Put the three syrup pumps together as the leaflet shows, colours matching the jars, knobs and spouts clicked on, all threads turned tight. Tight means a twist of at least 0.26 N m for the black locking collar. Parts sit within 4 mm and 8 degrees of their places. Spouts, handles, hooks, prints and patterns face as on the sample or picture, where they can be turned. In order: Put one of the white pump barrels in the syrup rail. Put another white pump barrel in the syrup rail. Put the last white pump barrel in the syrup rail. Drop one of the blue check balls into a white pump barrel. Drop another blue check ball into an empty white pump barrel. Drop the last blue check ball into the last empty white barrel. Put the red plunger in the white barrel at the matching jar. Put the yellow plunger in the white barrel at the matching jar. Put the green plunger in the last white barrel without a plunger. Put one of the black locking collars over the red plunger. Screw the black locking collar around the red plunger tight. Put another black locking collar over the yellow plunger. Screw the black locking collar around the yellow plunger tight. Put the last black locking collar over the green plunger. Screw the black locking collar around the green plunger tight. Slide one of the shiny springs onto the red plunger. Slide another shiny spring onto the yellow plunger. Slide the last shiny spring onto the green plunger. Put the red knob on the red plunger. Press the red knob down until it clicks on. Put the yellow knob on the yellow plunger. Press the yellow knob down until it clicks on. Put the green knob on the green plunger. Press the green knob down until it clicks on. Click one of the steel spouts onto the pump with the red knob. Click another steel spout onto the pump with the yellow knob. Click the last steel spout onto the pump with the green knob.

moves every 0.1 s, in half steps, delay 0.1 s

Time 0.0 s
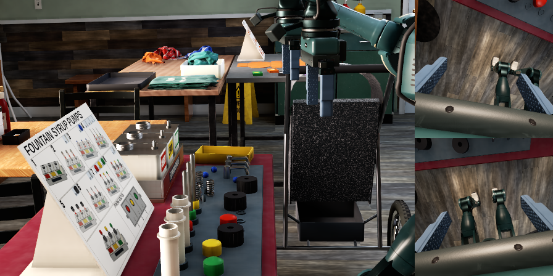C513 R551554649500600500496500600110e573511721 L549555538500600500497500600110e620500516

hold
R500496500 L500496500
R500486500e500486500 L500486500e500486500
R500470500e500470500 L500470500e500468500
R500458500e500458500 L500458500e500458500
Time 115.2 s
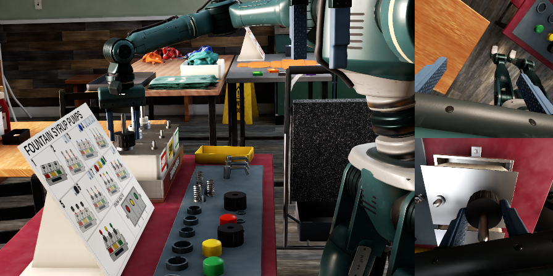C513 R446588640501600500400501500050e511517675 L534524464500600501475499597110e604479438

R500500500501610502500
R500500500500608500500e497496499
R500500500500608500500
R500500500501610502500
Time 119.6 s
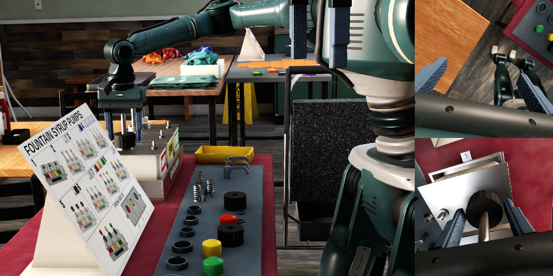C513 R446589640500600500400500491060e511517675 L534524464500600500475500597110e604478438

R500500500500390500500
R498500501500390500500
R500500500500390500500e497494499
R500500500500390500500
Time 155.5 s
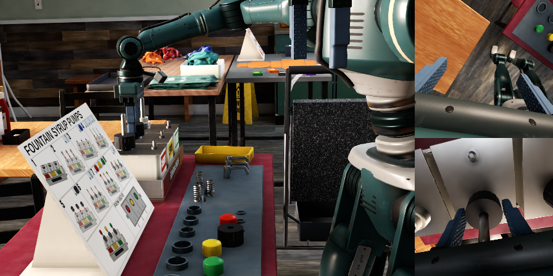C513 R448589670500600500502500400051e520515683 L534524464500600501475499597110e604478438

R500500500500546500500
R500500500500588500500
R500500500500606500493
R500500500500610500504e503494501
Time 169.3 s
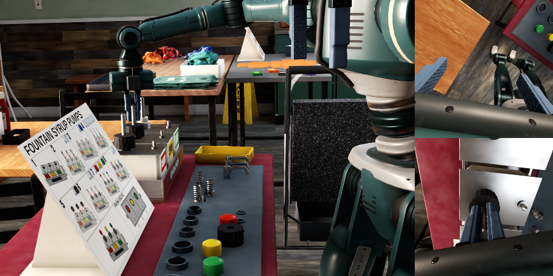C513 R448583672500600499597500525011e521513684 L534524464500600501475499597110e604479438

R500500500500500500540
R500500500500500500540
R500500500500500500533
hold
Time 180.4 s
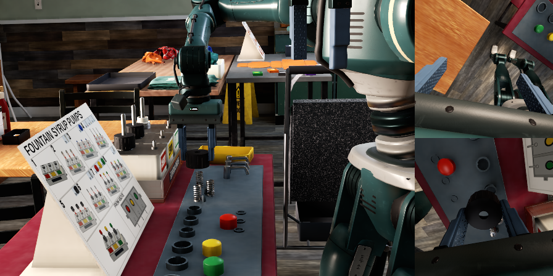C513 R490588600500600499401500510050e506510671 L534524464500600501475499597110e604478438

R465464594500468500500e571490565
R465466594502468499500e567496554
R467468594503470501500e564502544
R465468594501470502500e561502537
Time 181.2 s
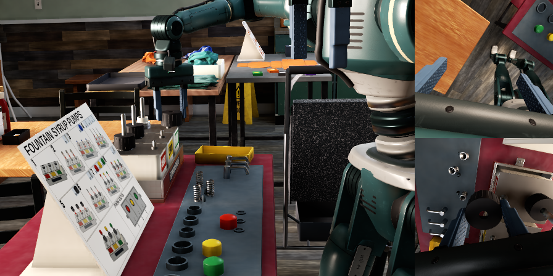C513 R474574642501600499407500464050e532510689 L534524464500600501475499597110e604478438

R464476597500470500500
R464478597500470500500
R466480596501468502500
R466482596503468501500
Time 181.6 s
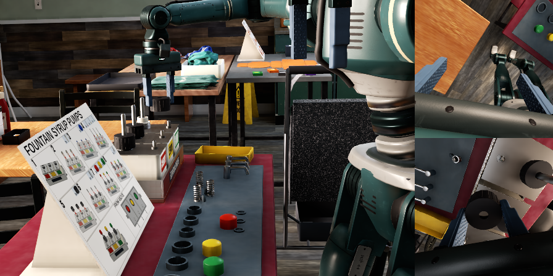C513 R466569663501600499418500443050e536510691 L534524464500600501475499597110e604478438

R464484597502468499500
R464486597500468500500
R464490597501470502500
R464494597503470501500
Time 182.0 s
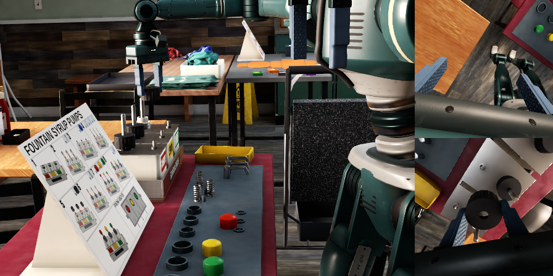C513 R457566684501600498433499426050e532510690 L534524464500600501475499597110e604478438

R466498592503470501500e460486479
R473504570501476502500
R480506544501486502500
R491506521502492499500
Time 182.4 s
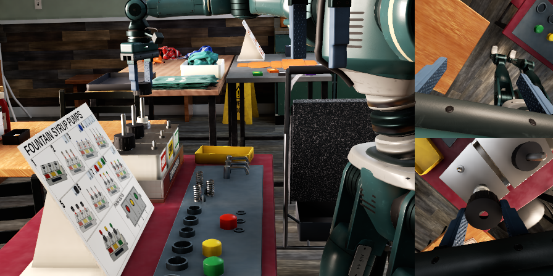C513 R451566700501600498446499416050e525508686 L534524464500600500475499597110e604478438

hold
hold
hold
hold
R500516500501502502500
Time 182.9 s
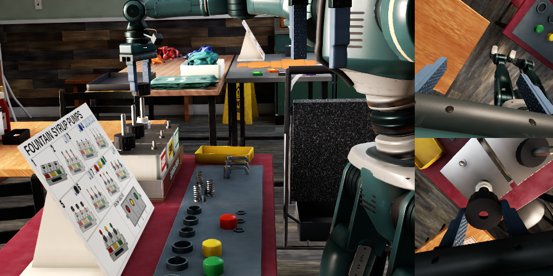C513 R451567701501600499448500415050e524508685 L534524464500600501475499597110e604478438

R500532500
R502540499
R499540498
R499540498501500502500
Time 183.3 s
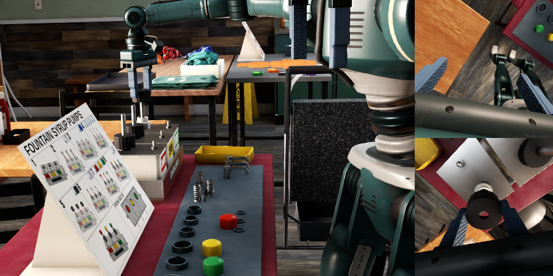C513 R451574700500600499447500415050e524510685 L534524464500600501475499597110e604478438

R500542500
R501548502
R500552500
R500540500
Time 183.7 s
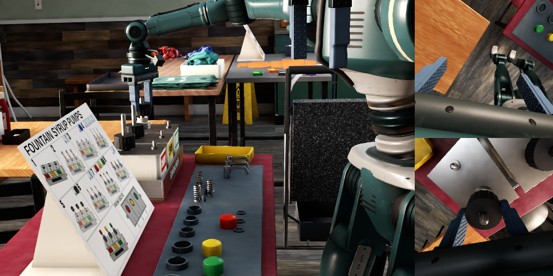C513 R451584700500600499447499415050e523512685 L534524464500600501475499597110e604478438

R500524500
R500510500
hold
hold
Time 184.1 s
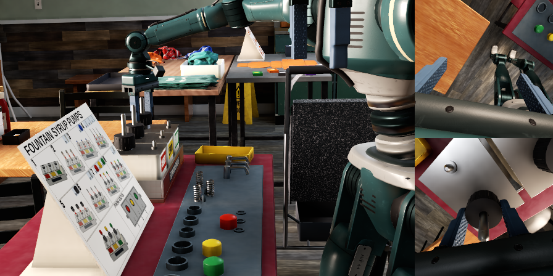C513 R451588700500600500447500415050e522513684 L534524464500600501475499597110e604478438

R500504500498544501500
R500504500498590501500e497494499 Le501500502
R499504498498606501500
R499504498498608501500
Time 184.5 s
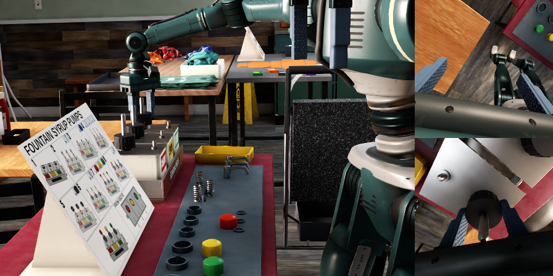C513 R451588700500600500417500445050e521512684 L534524464500600501475499597110e604478438

R499504498498608501500
R499504498498608501500
R499504498499608503500
R497504499499606503500e500496500 Le498500501
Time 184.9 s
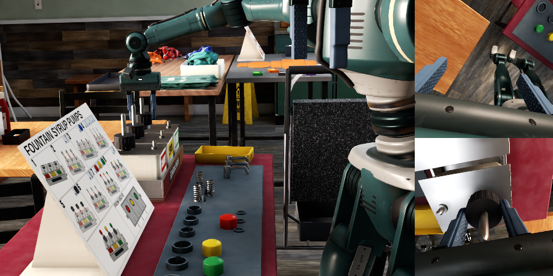C513 R451588700500600500403500523050e521513684 L534524464500600501475499597110e604478438

R497504499499606503500
R497504499501608502500
R497504499501608502500
R497504499501608502500
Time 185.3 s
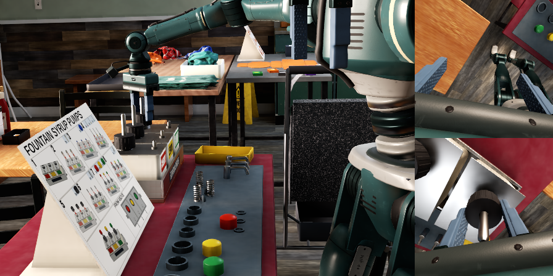C513 R451588700501600499449501586050e521512684 L534524464500600501475499597110e604478438

R497504499501608502500e497494499 Le500500500
R497504499501608502500
R497506499501608502500
R498506501501606502500
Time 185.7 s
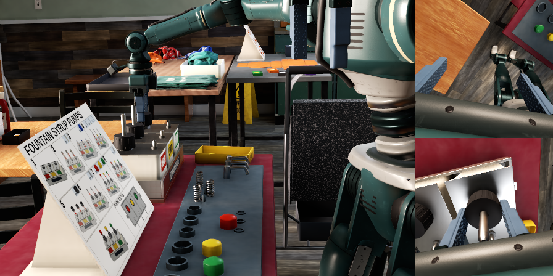C513 R451588700500600499528501596050e521512684 L534524464500600501475499597110e604478438

R498506501500606500500
R498506501500608500500e497496499
R498506501500608500500
R498506501500608500500
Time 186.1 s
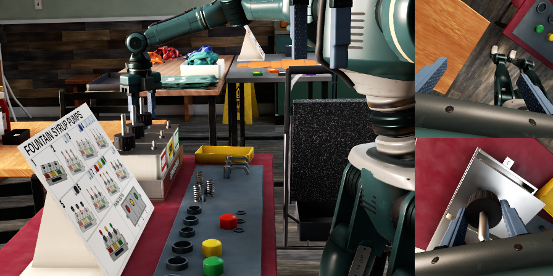C513 R451588700500600499588500547050e521511683 L534524464500600501475499597110e604478438

R498506501500608500500
R498506501500608500500
R498506501500608500500e497494499 Le501500502
R498506501500606500500
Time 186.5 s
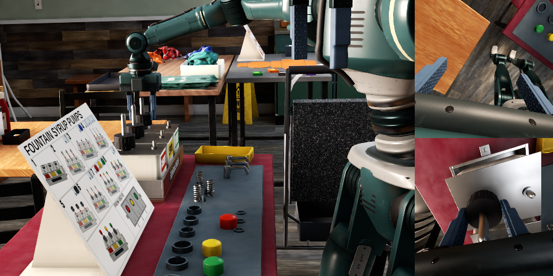C513 R451588700500600499595500468050e521511683 L534524464500600501475499597110e604478438

R498506501500606500500
R498506501500608500500
R500506500500608500500
R500506500500600500500
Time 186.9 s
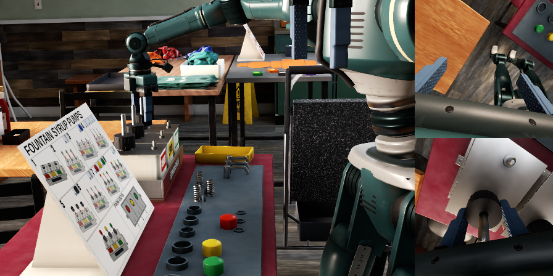C513 R451589700500600500542500409050e521511683 L534524464500600501475499597110e604478438

R500504500500564500500
hold
hold
hold
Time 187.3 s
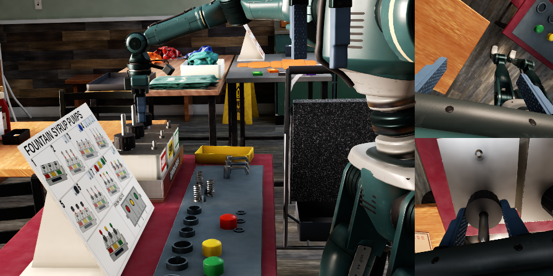C513 R451589700500600500506500400050e521511683 L534524464500600501475499597110e604478438

R500502500500498500510
R500502500500490500500
R500500500500452500500
R500498500500412500500
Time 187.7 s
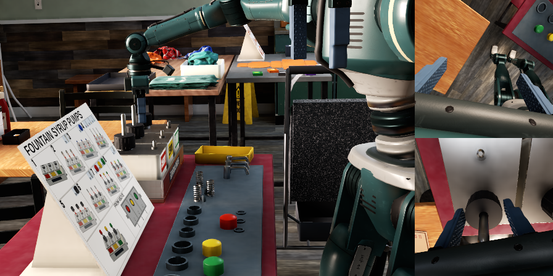C513 R451589700500600500522500402060e521511684 L534524464500600501475499597110e604478438

R500498500500394500500
R500500500500390500500
R500500500500390500500
R500500500500390500500e498498501
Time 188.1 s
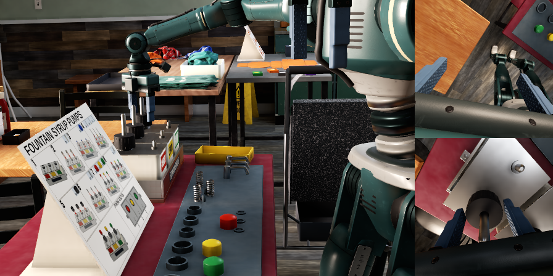C513 R451589700500600500586500450060e521512684 L534524464500600501475499597110e604478438

R500500500500392500500
R499500498500392500500
R500502500500390500500
R500500500500390500500
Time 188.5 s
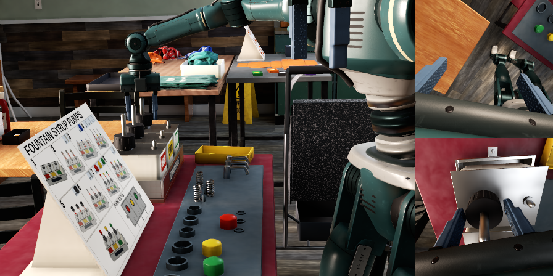C513 R451589700500600499595501530060e521512684 L534524464500600501475499597110e604478438

R500500500502390499500e498498501
R500500500500390500500
R500500500500392500500
R500500500500392500500
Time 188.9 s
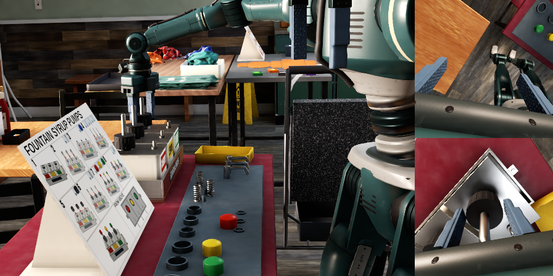C513 R451589700500600499542501591060e522513684 L534524464500600501475499597110e604478438

R500500500500390500500
R500500500502390499500e498496501
R500500500502390499500
R498500501500390500500
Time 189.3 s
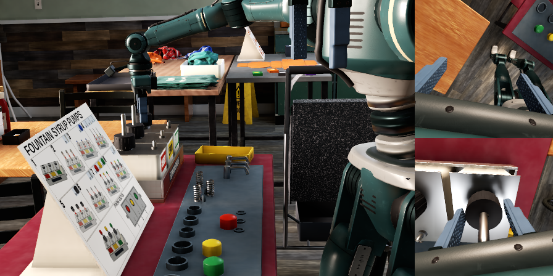C513 R451589700500600500461500592060e521513684 L534524464500600501475499597110e604478438

R501502502500392500500
R500500500500392500500
R502500499500390500500e499496503
R500500500500390500500
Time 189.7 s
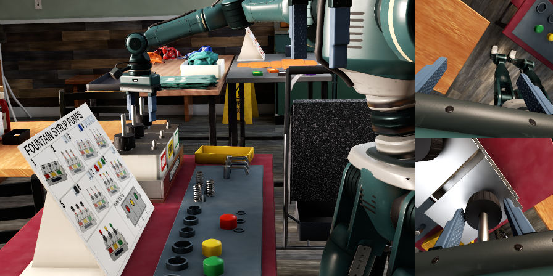C513 R451589700500600499406500533060e522513684 L534524464500600501475499597110e604478438

R497498499500392500500
R500500500500392500500
R500500500500390500500
R503500501500390500500
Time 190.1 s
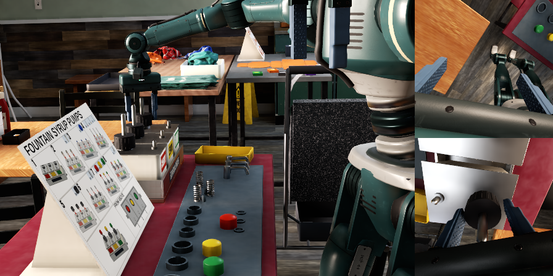C513 R451589700500600499412500453060e522514684 L534524464500600501475499597110e604478438

R500500500501390502500e499496503
R500500500501398502486
R500500500500440500500
R500502500500490500500
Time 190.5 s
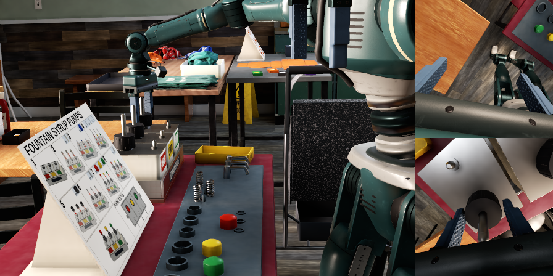C513 R451589700500600499461499408051e522513684 L534524464500600501475499597110e604478438

R500500500500546500500
R500500500500590500500
R500500500500608500494
R500502500500610500500
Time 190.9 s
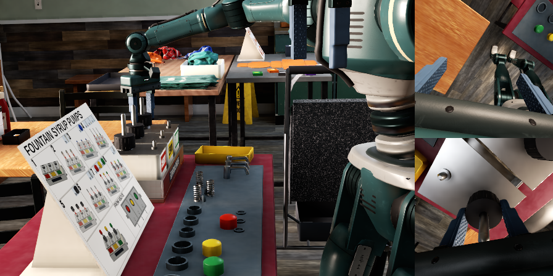C513 R451589700500600499418500442050e522513684 L534524464500600501475499597110e604478438

R500502500500610500500e496496500
R500502500500608500500
R499502498500608500500
R499502498498610501500
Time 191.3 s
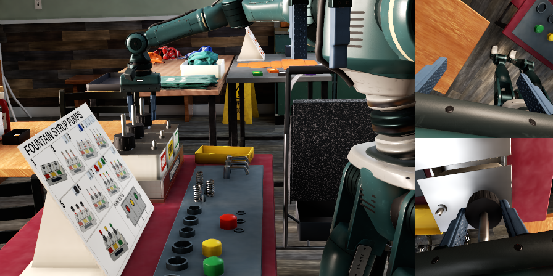C513 R451589700500600500402500521050e522513684 L534524464500600501475499597110e604478438

R499502498498610501500
R500502500500610500500e497494499 Le501500502
R500502500500610500500 Le497506499
R497502499498610501500
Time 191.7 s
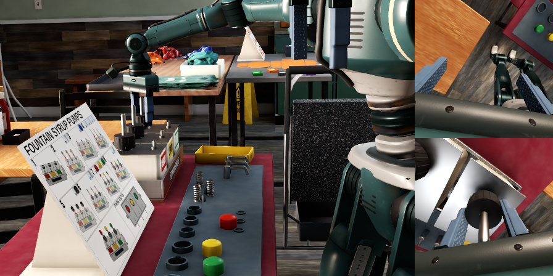C513 R451589700500600500450500587050e521512684 L534524464500600501475500597110e604478438

R497502499498610501500
R498502501500610500500
R498502501500610500500
R498502501501610502500
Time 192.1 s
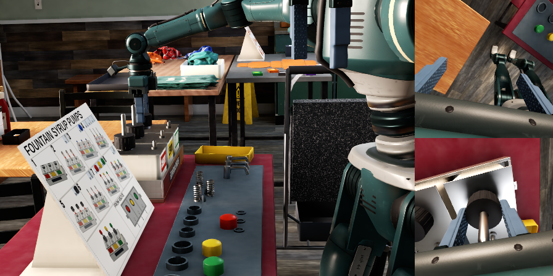C513 R451589700500600500531500595050e521513684 L534524464500600501475499597110e604478438

R498502501501610502500e500494500 Le500502500
R498502501498608501500
R498502501498608501500
R498502501501610502500
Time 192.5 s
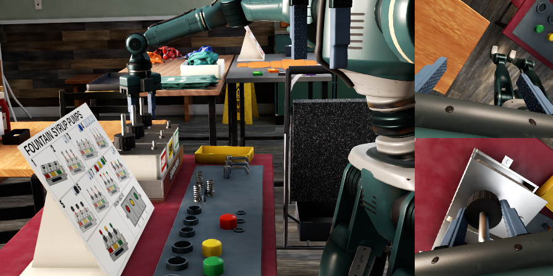C513 R451589700500600499591500541050e521512684 L534524464500600501475499597110e604479438

R498502501501610502500
R498502501500610500500e500494500
R498502501500610500500
R498502501501610502500
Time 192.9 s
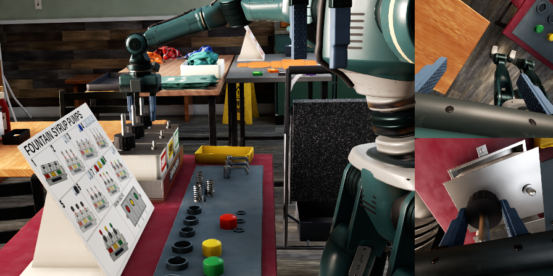C513 R451589700500600499592499460050e521512683 L534524464500600501475499597110e604479438

R500502500501610502500
R500502500500610500500e499494503
R500502500500610500500
R500502500501602502500
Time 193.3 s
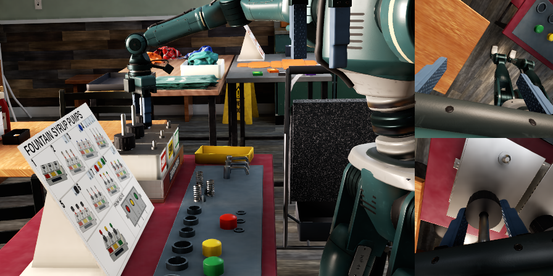C513 R451589700500600499532499405050e521511683 L534524464500600500475500597110e604479438

R500502500501562502500
R500500500500522500500
hold
hold
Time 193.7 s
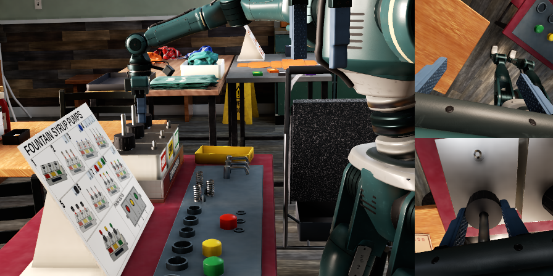C513 R451589700500600499504499400050e521512684 L534524464500600501475499597110e604479438

R500500500500498500510
R500500500500488500500
R500500500500450500500
R500502500500410500500
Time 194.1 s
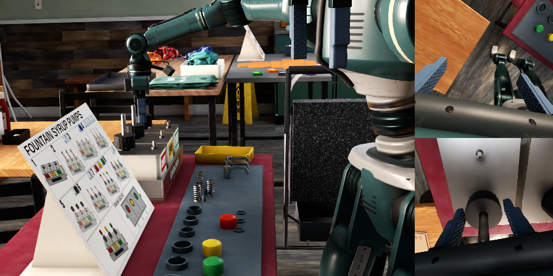C513 R451589700500600499521499402060e521512684 L534524464500600501475499597110e604479438

R500502500500394500500e501496502
R500500500500392500500
R497498499500390500500
R500500500502390499500
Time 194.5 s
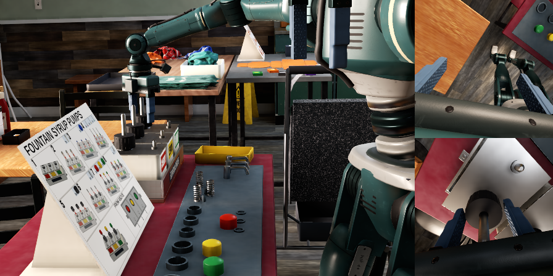C513 R451589700500600499586499449060e521512683 L534524464500600501475499597110e604479438

R500500500500390500500
R501500502500390500500
R501500502500390500500e503496501
R500500500500392500500
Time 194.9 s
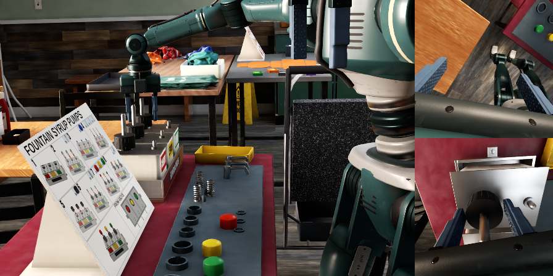C513 R451589700500600499596500529060e521512684 L534524464500600501475499597110e604479438

R499500498500392500500
R500500500500390500500
R500500500500390500500
R500500500500390500500e498496501
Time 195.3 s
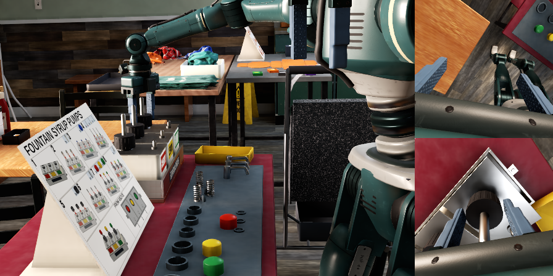C513 R451589700500600499543501590060e521513684 L534524464500600501475499597110e604479438

R500500500500390500500
R500500500500390500500
R500500500502390499500
R500500500500390500500
